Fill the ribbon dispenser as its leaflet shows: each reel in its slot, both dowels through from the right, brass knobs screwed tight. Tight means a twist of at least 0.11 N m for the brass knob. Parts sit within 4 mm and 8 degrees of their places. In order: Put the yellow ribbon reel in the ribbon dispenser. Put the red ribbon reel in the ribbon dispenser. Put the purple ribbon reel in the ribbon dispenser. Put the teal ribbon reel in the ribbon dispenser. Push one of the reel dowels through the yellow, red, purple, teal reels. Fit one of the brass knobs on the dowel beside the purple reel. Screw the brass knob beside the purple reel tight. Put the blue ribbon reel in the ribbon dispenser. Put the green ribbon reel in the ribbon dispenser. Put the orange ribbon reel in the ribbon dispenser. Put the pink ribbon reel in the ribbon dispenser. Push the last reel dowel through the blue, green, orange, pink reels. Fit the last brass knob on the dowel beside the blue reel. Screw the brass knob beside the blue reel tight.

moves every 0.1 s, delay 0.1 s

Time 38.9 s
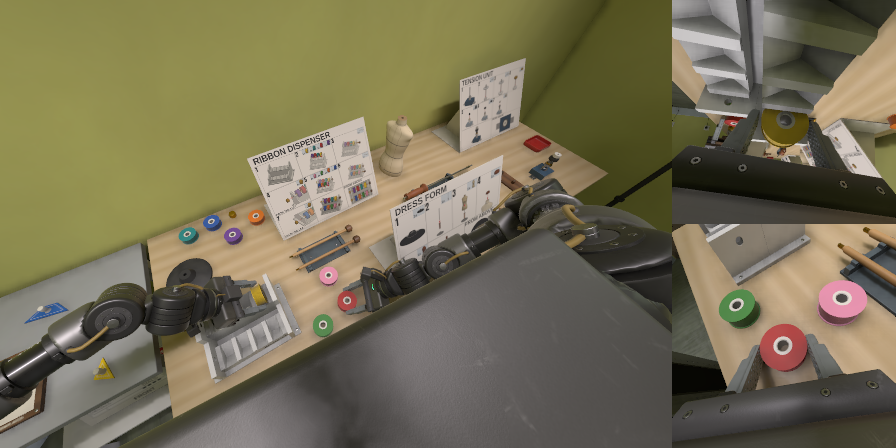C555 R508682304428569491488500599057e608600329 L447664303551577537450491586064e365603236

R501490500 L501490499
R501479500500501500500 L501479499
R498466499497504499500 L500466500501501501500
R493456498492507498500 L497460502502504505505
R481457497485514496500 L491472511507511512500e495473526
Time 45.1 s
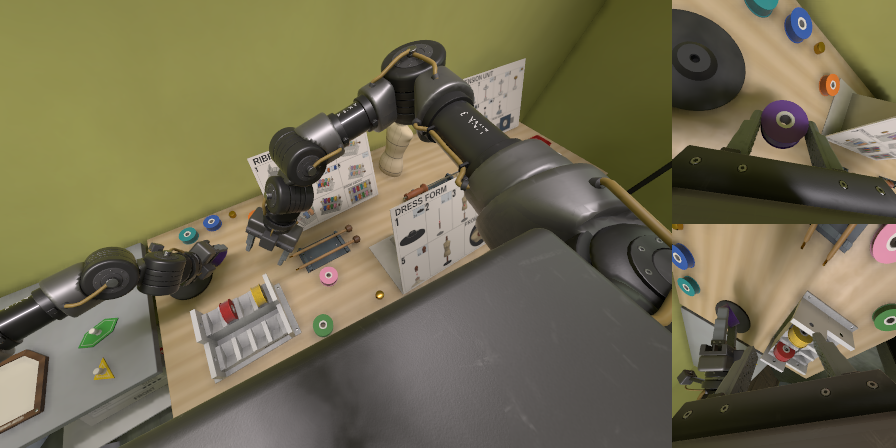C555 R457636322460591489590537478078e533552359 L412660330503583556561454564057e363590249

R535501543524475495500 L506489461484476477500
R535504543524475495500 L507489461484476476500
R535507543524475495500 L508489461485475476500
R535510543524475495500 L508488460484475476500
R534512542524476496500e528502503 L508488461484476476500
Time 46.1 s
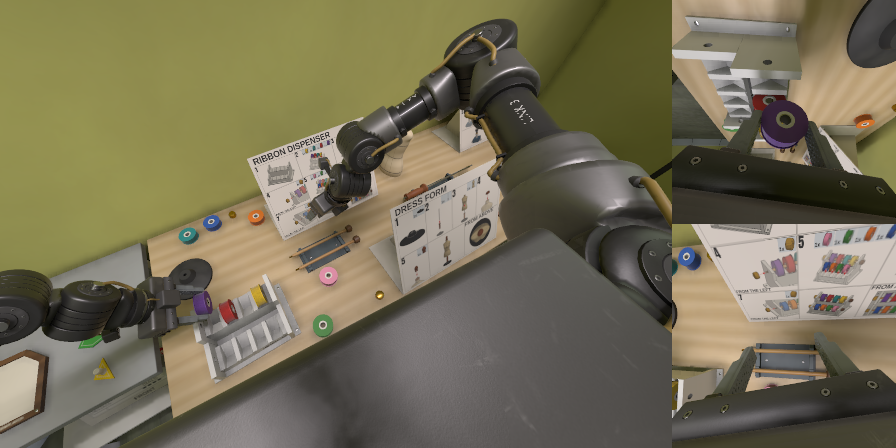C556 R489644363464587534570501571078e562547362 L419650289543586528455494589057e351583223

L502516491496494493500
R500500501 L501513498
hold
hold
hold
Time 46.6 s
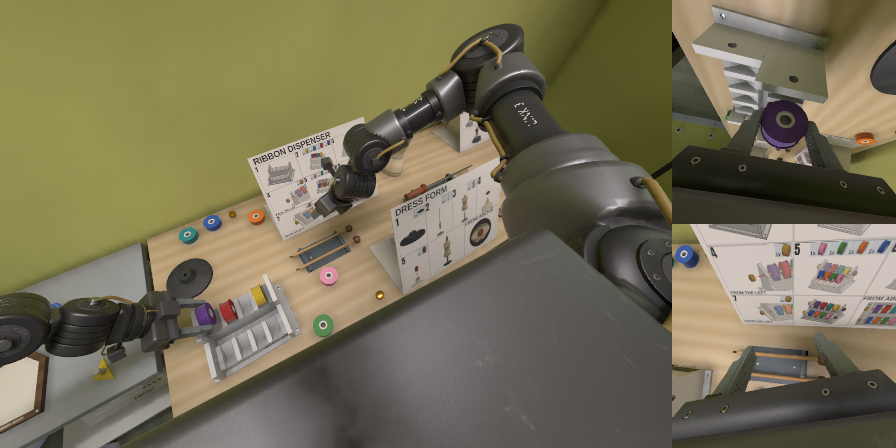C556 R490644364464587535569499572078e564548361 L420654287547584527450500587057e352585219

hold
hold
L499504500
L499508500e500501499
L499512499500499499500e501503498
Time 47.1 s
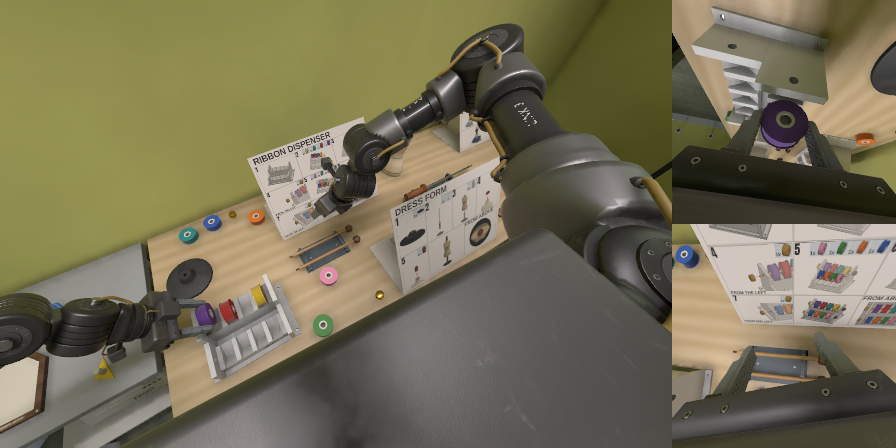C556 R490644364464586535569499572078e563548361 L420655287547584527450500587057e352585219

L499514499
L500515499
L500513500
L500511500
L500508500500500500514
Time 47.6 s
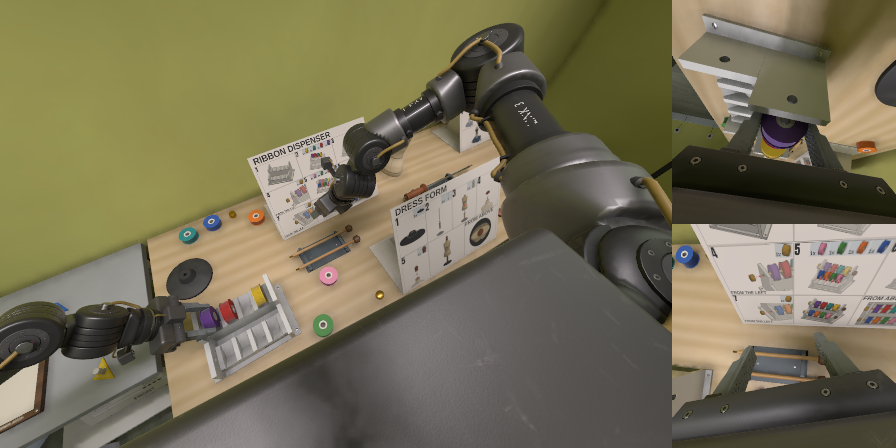C556 R490644364464586535569499572078e563548362 L420662287548584527450501586057e353588219

L500504500500500500507
hold
hold
L500499500
L500491500
L500480500500500501500
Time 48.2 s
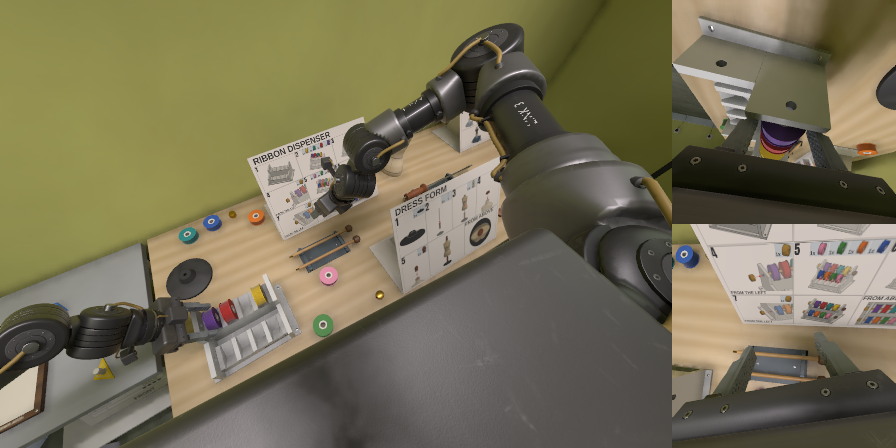C555 R490644364464586535569499572078e563548362 L420663287548584527449501586064e353588219

L498466503501502502500
L495460508501504505505
L485474521502511513500
L475495535504517521504
L470510544504520526500e511491555
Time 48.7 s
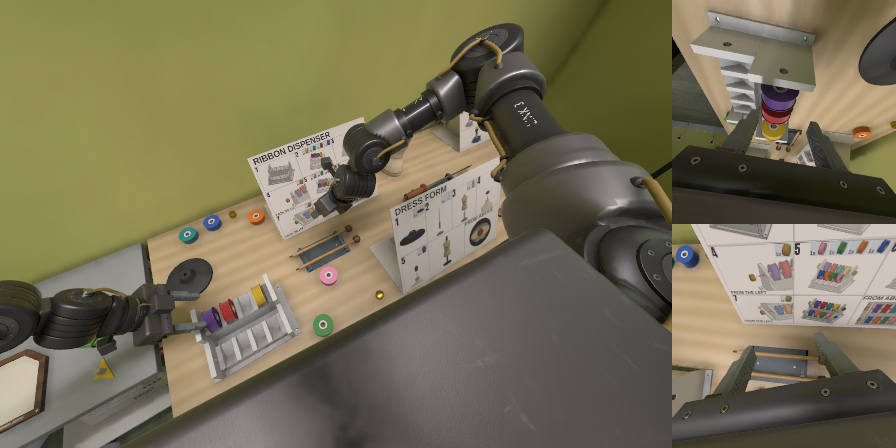C555 R490644364464586535569499572078e563548362 L415649293539588525459492591069e352580230

L468515546504521527500e515492555
L467515546505521528500
L468515544505521528504
L468514545505521528500
L468514547505521528506
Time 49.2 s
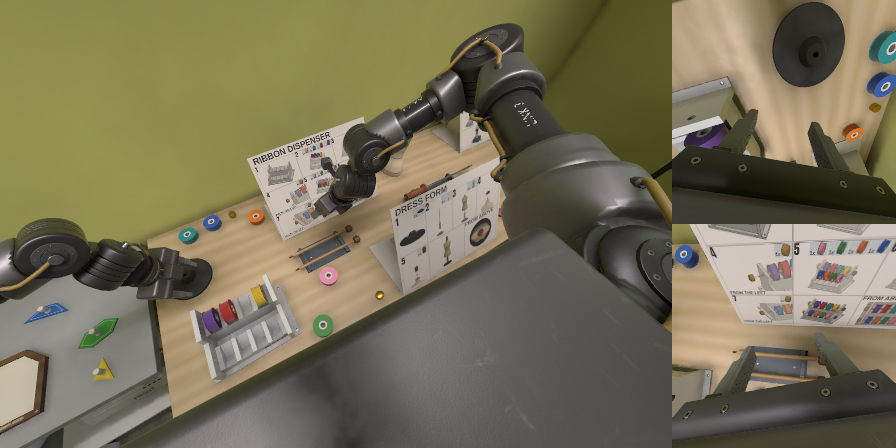C556 R490644364464587535569499572078e563548361 L401656313508597524498476597068e358578249

L468514547505521528500
L468513548505522528500e519499528
L468512547505521528500e518501524
L468511547506521528503e517502521
L469512547506521528500e517503519
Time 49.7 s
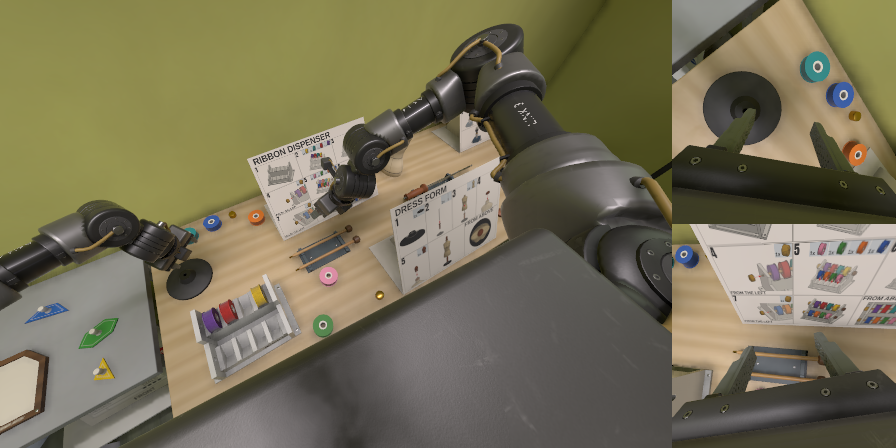C556 R490644364464586535569499572078e563548361 L385663337474590535545479587074e368578265

L470513546506521527500e518504518
L474519540505517522500e520509517
L478523533503512516500
L485522522502507510500
L492518512502504505504
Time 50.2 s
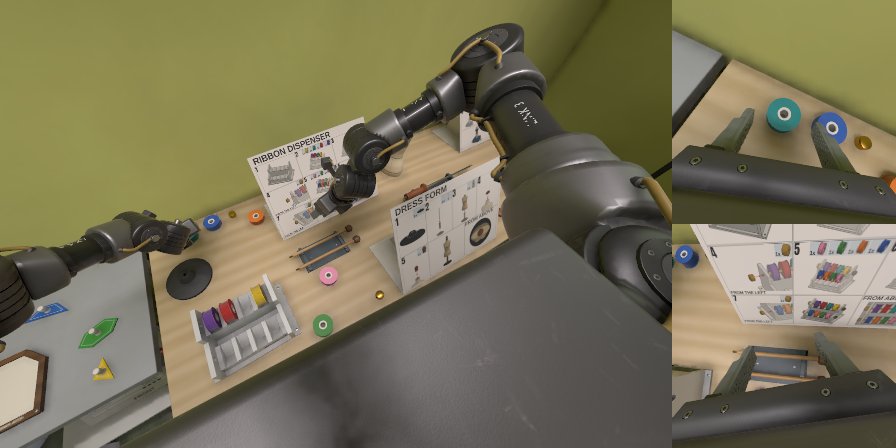C556 R490644364464586535569499572078e563548361 L371671358455572552574498567077e378581275

L496511504
hold
hold
L500500500500500500497
hold
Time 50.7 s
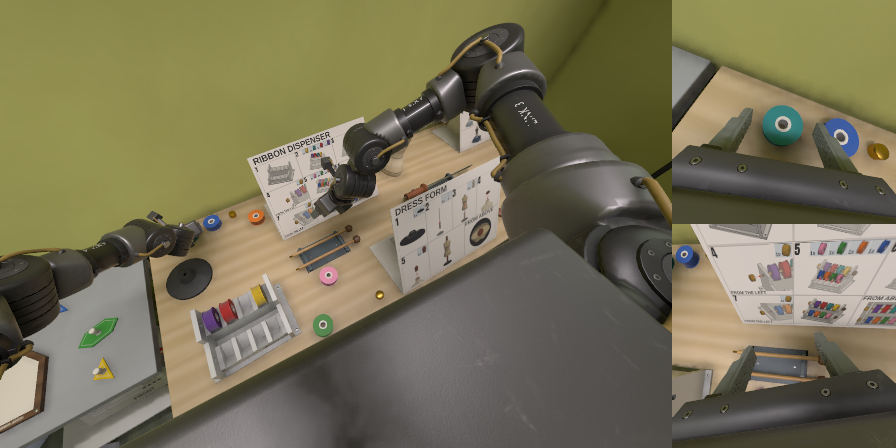C555 R490644364464586535569499572078e563548362 L368676361454569555576500564081e382585277

L500500500
hold
hold
hold
L500508501
L499515501
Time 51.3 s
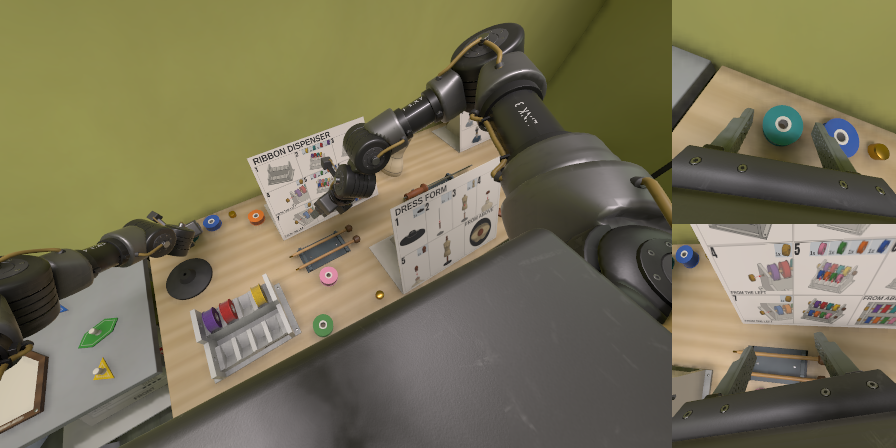C555 R490644364464586535569499572078e563548362 L368676361454570555576500564078e382585276

L500517501
L500514501500500500468
L500509501
hold
hold
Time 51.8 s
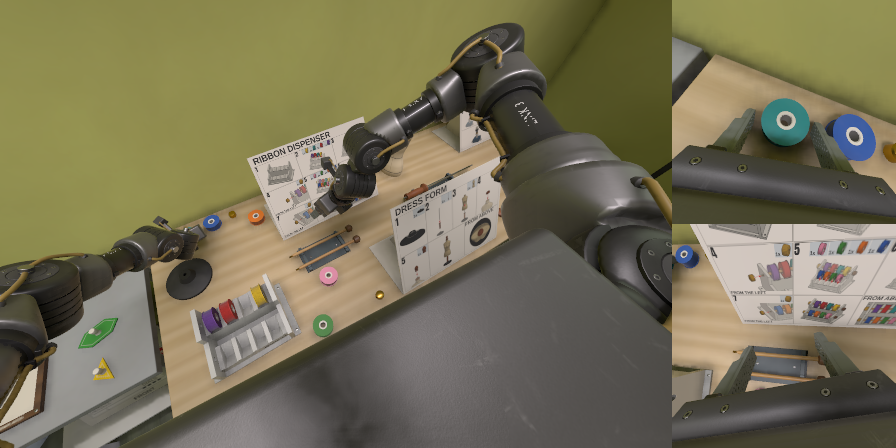C556 R490644364464586535569499572078e563548361 L368683362454570555576500565060e387591277

hold
hold
L500498499
L501489499
L502478497500499499500
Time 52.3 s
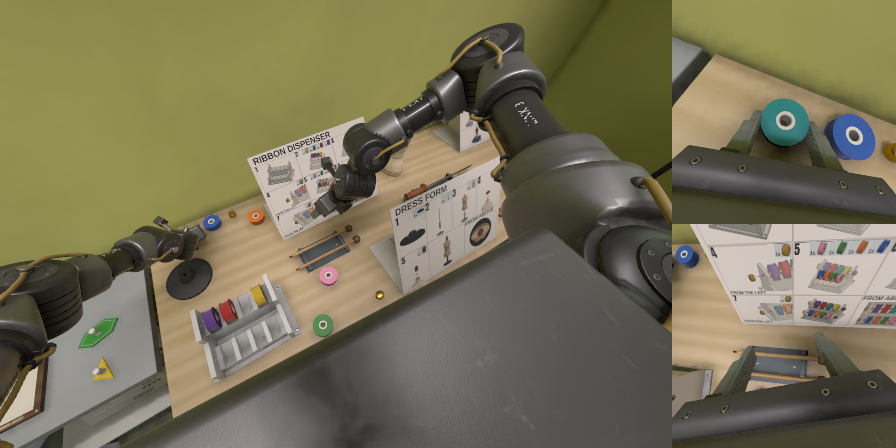C556 R490644364464586535569499572078e563548361 L368682362454570555576500564057e387591277

L508467491499496495500
L517460482499493489500
L529466471497488481500e473479484
L539475461496484473500e477488482
L544481457495482470500e481495481
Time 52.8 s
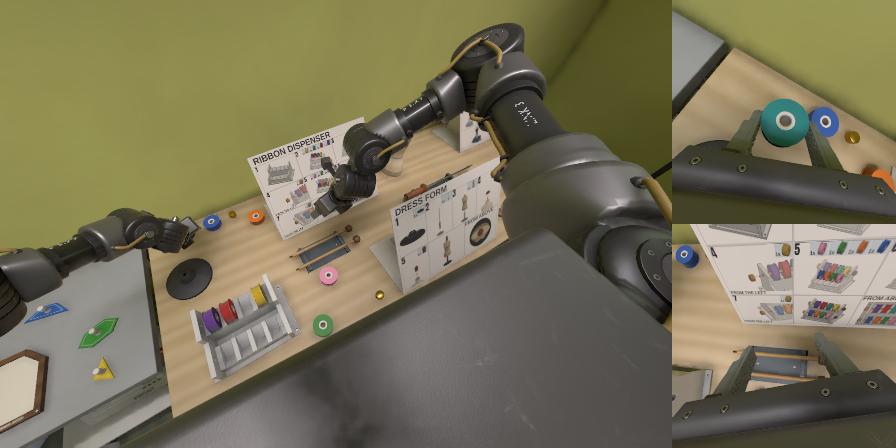C555 R490644364464587535569500572078e563548362 L377666353462579548567487573057e375580272

L546482455495481469500e483498481
L546482456495480468500e484500480
L546482456495480468500e483501477
L547482456495481468500
L548481456495481468500
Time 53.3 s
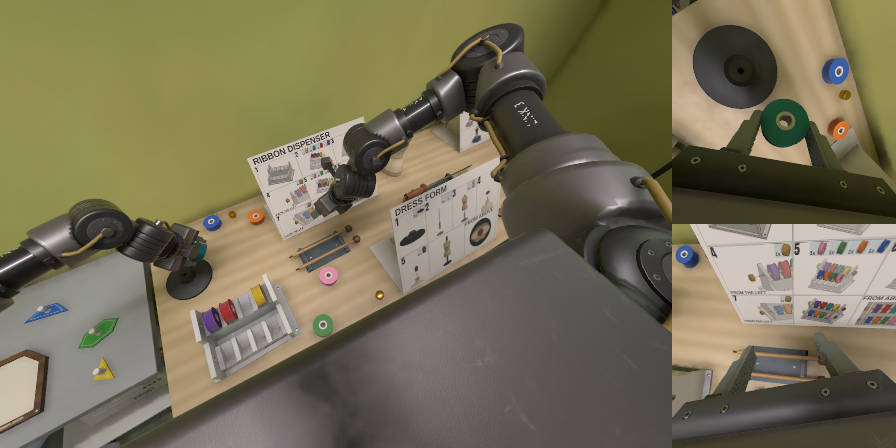C556 R490644364464586535569500572078e563548361 L403656328501594535520466592057e364580258

L547480457495481468500
L548479457495481468500
L547479458495482468500
L547479458495482467500e487512456
L547482458496482467500e489514451
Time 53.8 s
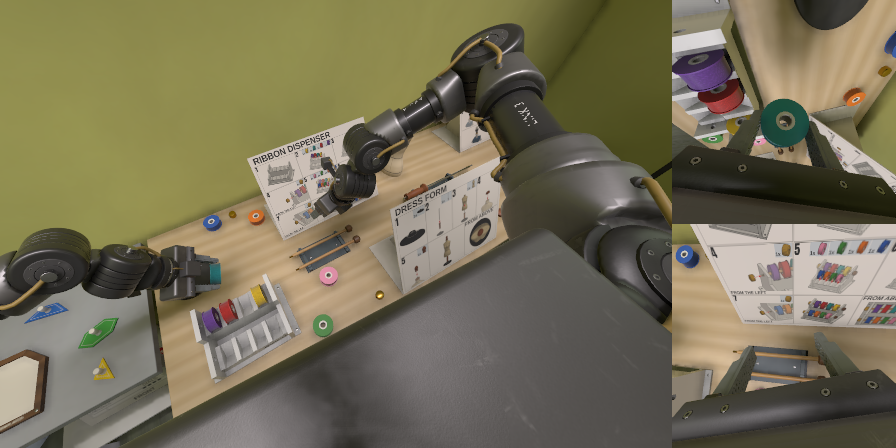C556 R490644364464586535569500572078e563548361 L425646309536587534476473593057e358584244

L543489462496483470500e495520452
L529507476497488479500
L513525490499494489500
L503530499500498496500
L500526501
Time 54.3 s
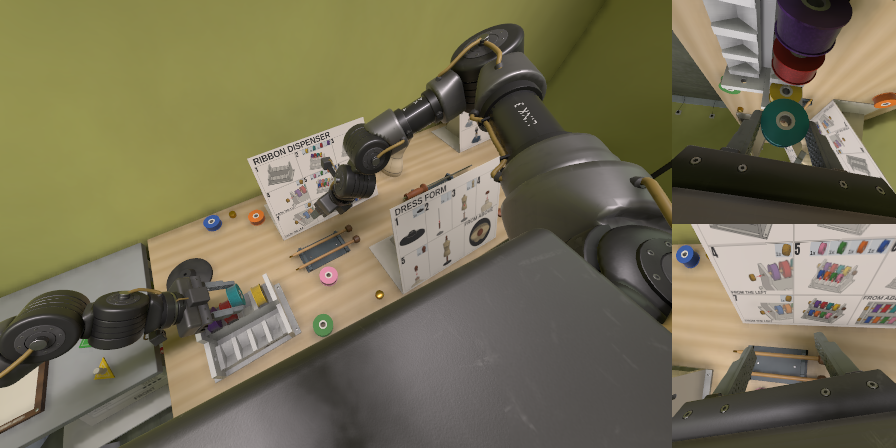C555 R490644364464586535569499572078e563548362 L439650297557572540450491586057e357596224

L500514501
hold
hold
hold
L500500500
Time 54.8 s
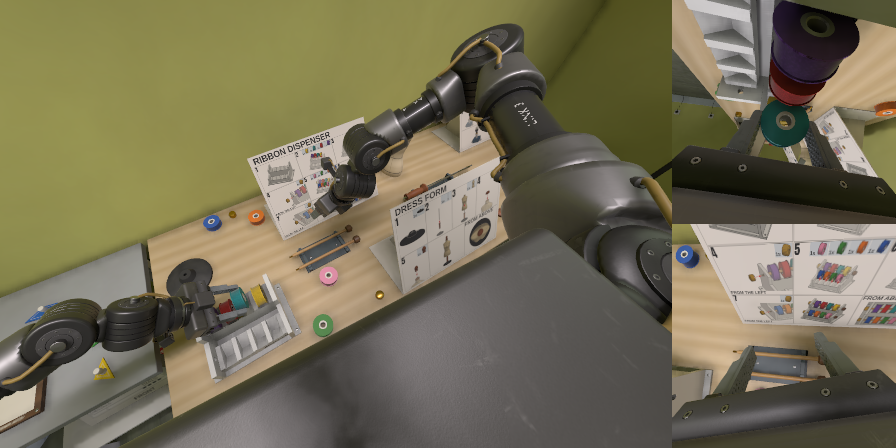C555 R490644364464586535569499572078e563548362 L439654297557572541450491586057e358597223

L500503500
L500506500
L499510500
L499513500
L499515500
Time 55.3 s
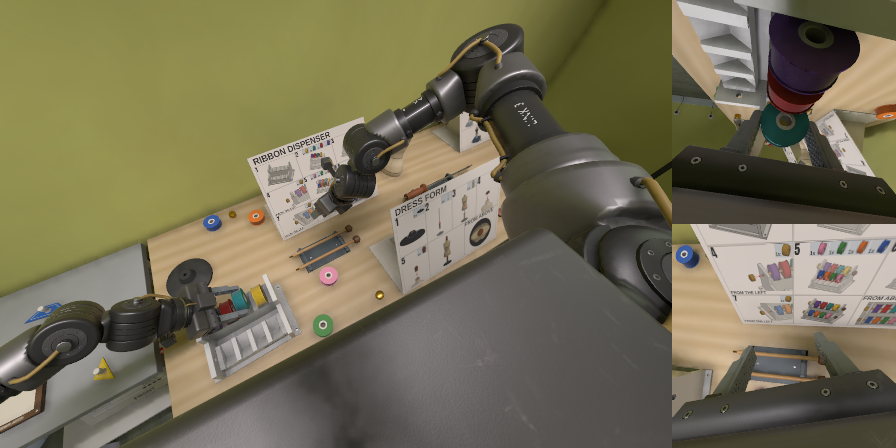C555 R490644364464586535569499572078e563548362 L439657297557572540450491586057e359599223

L499514501
L500512501
L500510501
L500506500500500500514
L500503500500500500507
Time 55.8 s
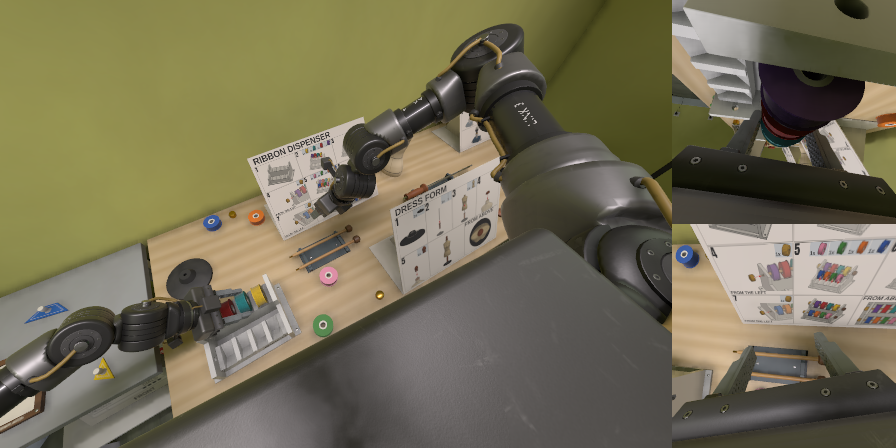C556 R490644364464586535569499572078e563548361 L439664298557572540450491586059e361602222

hold
hold
hold
hold
R502502501500496500497 L500494499
R505505502500489499500 L500484499
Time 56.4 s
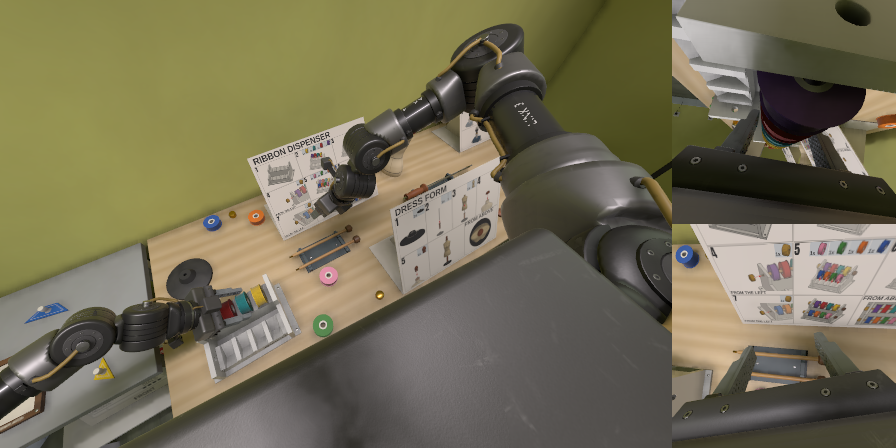C555 R490644364464587534568499574078e565548361 L439663297557571540450491586064e361602222

R511510503499481498490 L503470498501501501500
R516515505499474498500 L508457498502504502500
R519518506499468498493e540518492 L517457499506511504496
R521519506499466498500e534518491 L529469502512520508500e502490533
R522519507500465497493 L537481503516527511492
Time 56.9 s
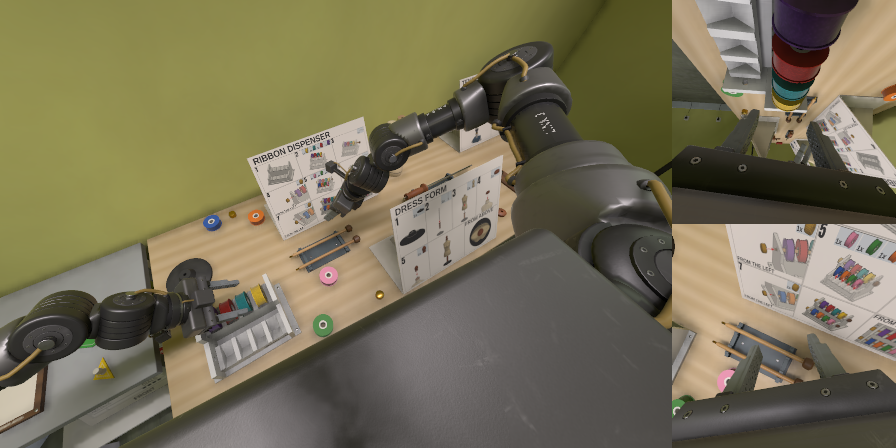C555 R497650366457588517533498594061e577552360 L443646297558572539460484590063e357595226

R521518507500465497500e512508496 L539487504517529512500
R522520506499464497494e504510498 L539489504517530512497
R522519506499464497500 L539490504517530512500
R521523506500467497495 L538491505518530512497
R516531504500472498500e482518503 L539494504518529512500
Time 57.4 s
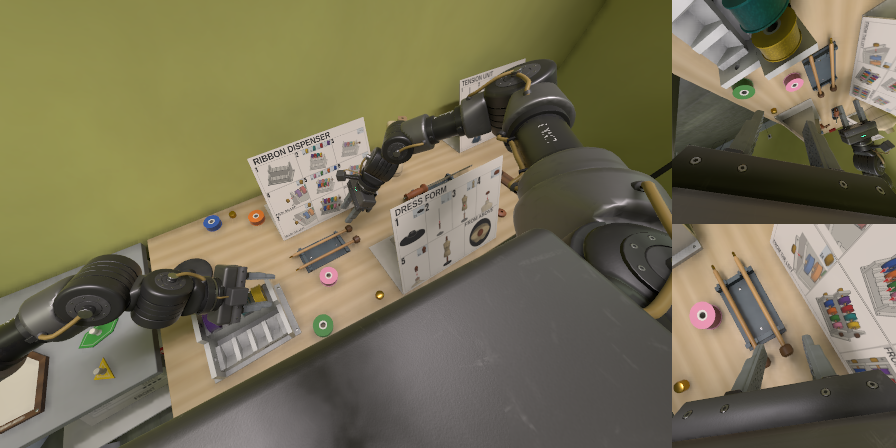C555 R508661370460591489471499596043e583558358 L463640299560574530514453587050e365595248

R510534501500480498500e483523501 L538496504517529512497
R503529499500490499500 L539498504517529512500
R499518499 L538501505518529512500
L538505503518529512500
R499501499 L538508504518529512497
